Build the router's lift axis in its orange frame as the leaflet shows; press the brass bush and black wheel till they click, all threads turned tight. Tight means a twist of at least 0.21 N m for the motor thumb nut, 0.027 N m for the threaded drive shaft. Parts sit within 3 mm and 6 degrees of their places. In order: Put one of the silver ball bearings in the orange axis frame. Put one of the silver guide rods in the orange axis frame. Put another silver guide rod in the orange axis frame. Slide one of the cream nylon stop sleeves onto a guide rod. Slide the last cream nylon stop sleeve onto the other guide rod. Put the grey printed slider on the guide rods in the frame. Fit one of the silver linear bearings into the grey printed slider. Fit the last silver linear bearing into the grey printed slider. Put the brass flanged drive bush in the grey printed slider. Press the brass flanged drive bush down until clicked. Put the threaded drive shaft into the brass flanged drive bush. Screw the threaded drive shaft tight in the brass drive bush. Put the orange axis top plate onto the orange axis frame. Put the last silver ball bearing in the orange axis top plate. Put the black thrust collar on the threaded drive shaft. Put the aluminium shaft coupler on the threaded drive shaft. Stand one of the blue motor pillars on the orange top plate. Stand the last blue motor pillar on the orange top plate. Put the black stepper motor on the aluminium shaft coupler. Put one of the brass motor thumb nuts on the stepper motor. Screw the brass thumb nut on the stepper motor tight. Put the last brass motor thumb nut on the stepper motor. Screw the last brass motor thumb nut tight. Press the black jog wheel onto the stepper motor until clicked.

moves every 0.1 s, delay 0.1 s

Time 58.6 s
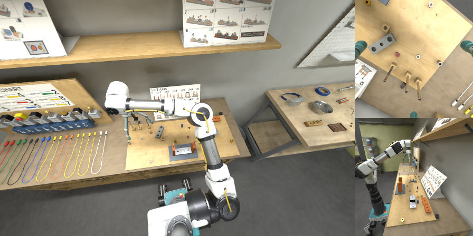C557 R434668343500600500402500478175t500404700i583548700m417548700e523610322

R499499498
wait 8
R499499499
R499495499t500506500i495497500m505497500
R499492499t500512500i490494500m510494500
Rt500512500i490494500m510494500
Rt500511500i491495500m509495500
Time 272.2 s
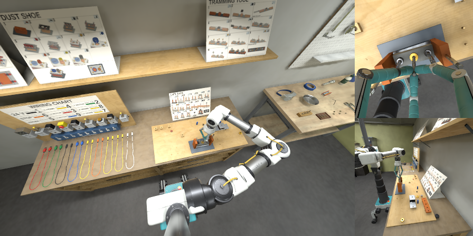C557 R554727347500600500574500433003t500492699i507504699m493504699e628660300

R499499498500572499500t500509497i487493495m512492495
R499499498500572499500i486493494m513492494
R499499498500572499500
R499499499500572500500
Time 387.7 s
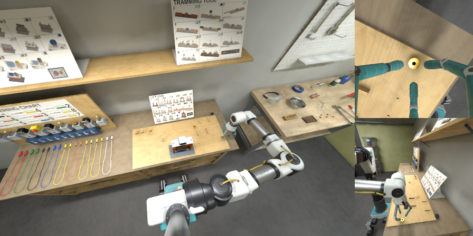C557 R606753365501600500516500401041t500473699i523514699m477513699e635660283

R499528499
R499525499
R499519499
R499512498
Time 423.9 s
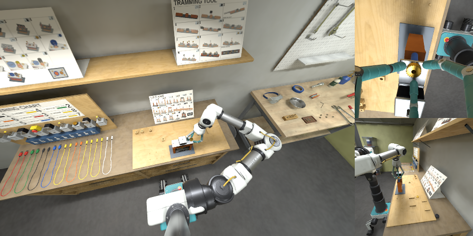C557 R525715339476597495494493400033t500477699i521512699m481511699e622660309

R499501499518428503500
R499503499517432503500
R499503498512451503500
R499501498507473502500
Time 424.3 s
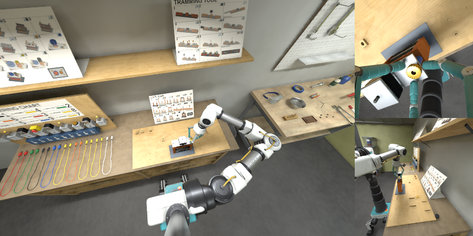C557 R525715339476597495568513428035t500476700i521512699m480512699e622661309

hold
hold
hold
hold
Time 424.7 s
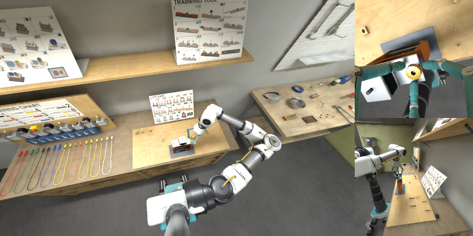C557 R525715339476597495578516439035t500476700i521512699m480512699e622661309

R499499499499502499500t500505500i496498500m503498500
R499499499498507499500
R499499499494523499500t500505500i496498500m503498500e502495496
R499499499490541498500t500501500i496498500m503498500
R499499498487555497500i500501500m503498500
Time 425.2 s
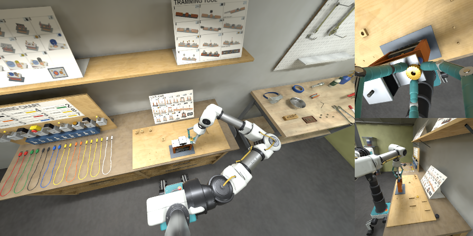C557 R525715339476597495572514432027t500481700i518510699m483510699e622661309

R499499498485562496500t500502500i498500500m501499500
R499499499484565496500t500507498i493497498m505497498
R499499499484567496500t500511496i488493496m510494496
R499499498484567497500i487493495m510492496
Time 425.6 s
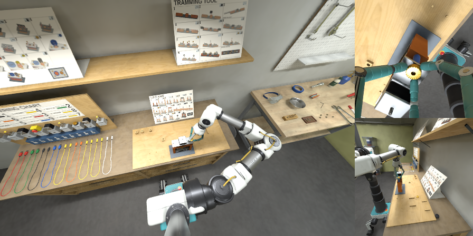C557 R525716339476597495514498401025t500481700i517509700m484510699e622661309

R499499498484567497500t500507498i490495497m508493497e505496494
R499499498484567497500i491496497
R499499498483567496500
R499499498483567496500m508493497
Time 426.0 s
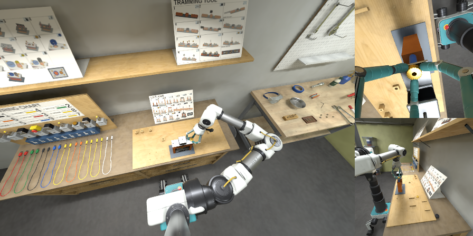C557 R525715339476597496441482422024t500483699i516509699m484510699e623659309

R498499498484564497500
R498499498489546498500i490496496m509492496
R498499498494525499500t500508498i488495496m510491496
Rt500510497i487494495m511491495
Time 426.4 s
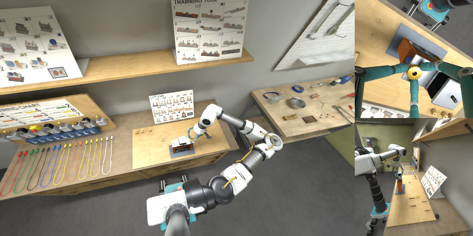C557 R525715339476597495404476484023t500483699i516509699m484510699e622659309

Rm512491495
hold
hold
R499499498501497500500t500505499i493497498m506495498
R499498498502492501500t500500501i500500501m500500501
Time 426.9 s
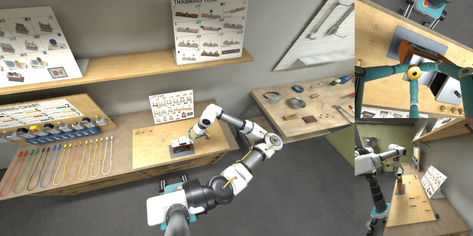C557 R525715339477597495403476492023t500483698i516509699m484509699e622659309

R499497499506476502500t500499500i501500500m499500500
R498495499509459502500t500499500i502501500m499501500
R498496499513445503500t500498499i502501499m499501499e502499497
R498496499515438503500t500498499i502501499m499502499e502499497
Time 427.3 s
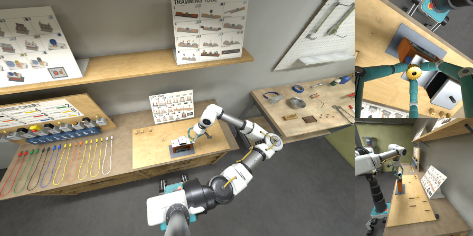C557 R525715339476597495408476469027t500481699i517510700m482510699e622659309

R499498499516434504500i502501500m499501500e503499495
R500499498517433504500t500499500i502501500
R500499499517432504500t500498501m499500501
R499499499517432503500
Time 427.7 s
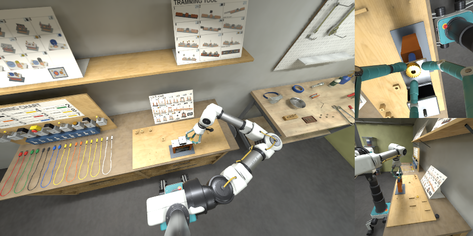C557 R525714339476597495455484412031t500479698i519511699m481511699e622659309

R499499499517432503500m499500500
R499499499517432503500
R499499498517433504500t500499500
R499498498517433504500e502499496
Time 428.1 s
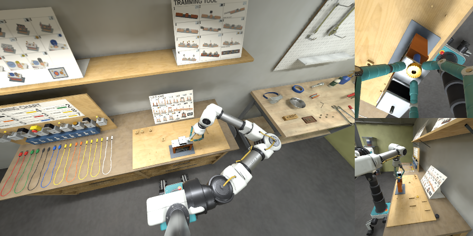C557 R525715339476597495532503405033t500477699i520512699m480511699e622661309

R499499498517432504500
R499499499517432503500
R499499499517432503500
R499499499516432503500
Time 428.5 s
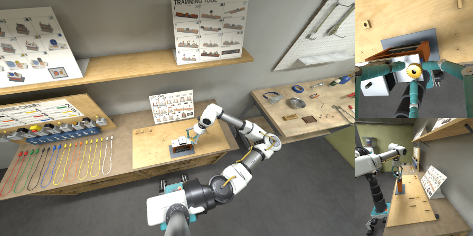C557 R525714339476597495588520458034t500476699i520512699m480512699e622661309

R499499499516432503500
R499499499516432503500
R498499498516432500500e498498503
R497498498516432497500
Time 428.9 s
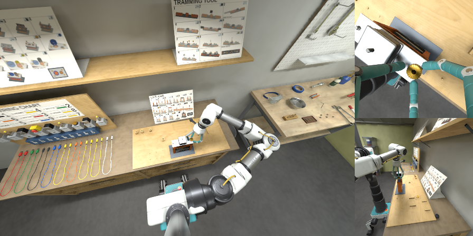C557 R525714339477597495590524537034t500476699i520512699m480512699e622662310

R496500498515432495500
R496503498513435493500
R497503498508453495500
hold
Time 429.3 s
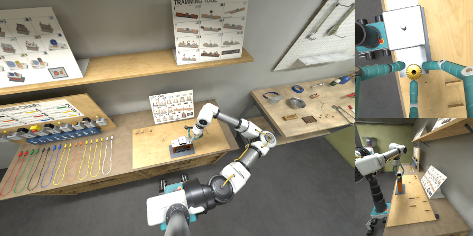C557 R525715339485599497537509592034t500476699i520512699m480512699e618662315

hold
R499499499501498499500
hold
hold
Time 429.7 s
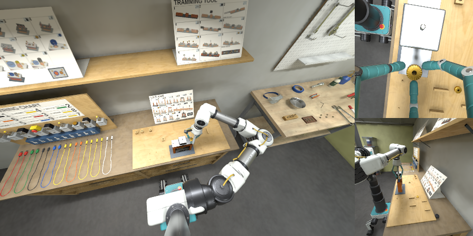C557 R525716339488599497516505599034t500476699i520512699m480512699e616663317

R499499498500500500500
Rt500504500i497498500m504498500
R499499498500501500500
R499498499500505500500t500504500i497498500m504498500
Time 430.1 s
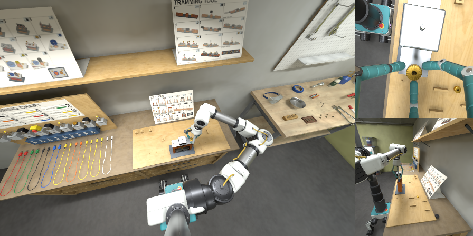C557 R525716339488599497516505599032t500477699i519511699m481511699e616663317

R499498499499510500500t500504500i497498500m503498500
R499499499498515500500t500502499i497498499m504498499
R499499499498519499500t500506498i491495497m509494497
R499499499498520499500t500510497i485493495m514491495
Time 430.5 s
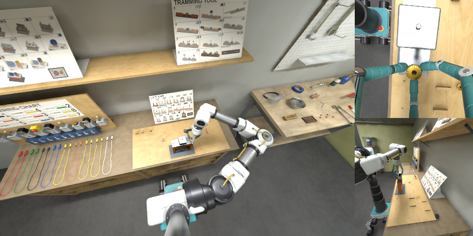C557 R525716339488599497525506597025t500481699i517509699m484510700e616663317

R498499499498521499500t500510497m513491495
R498498498498521500500
R499498498497521500500t500510497i486494495m513491495
R499498499497521500500i485494495m514490494
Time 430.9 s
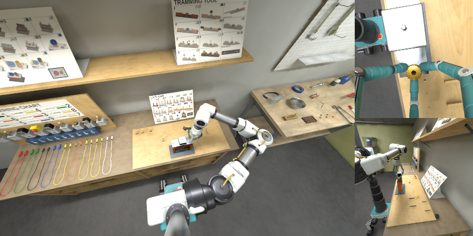C557 R525716339488599498547508588023t500482699i516508699m485509699e616663317

R499499499497521499500t500510497
R499499498498521499500t500511497e504496496
R499499498498521499500t500511496i484493494m515489494
R499498499498521499500t500512496i483493494
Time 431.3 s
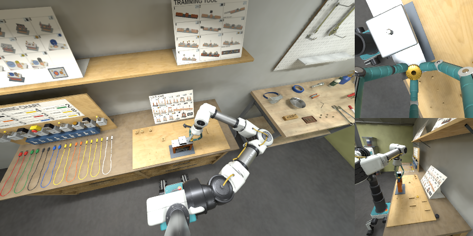C557 R525716339488599497567510573022t500482699i516508699m485509699e616662317

R499498499497521500500
R499498499497521500500m516489493
R499498498498521500500i482493494m516488493
R499498498498521499500
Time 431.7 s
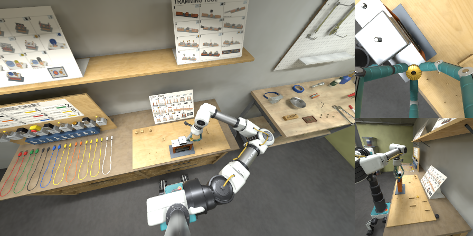C557 R525715338488599497583512554022t500482698i515508698m485509699e616661317

R499498499498521499500t500513495i482492493m517487492
R499498499497521499500i481492493
R499498499497521500500
R499498498497521500500t500514496m518487492
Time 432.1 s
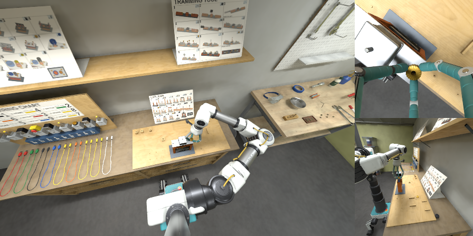C557 R525715339488599498594512532022t500482698i515508698m485509699e616661317

R499498498498521500500
R499498498498521499500
R499498499497521499500
R499498499497518499500
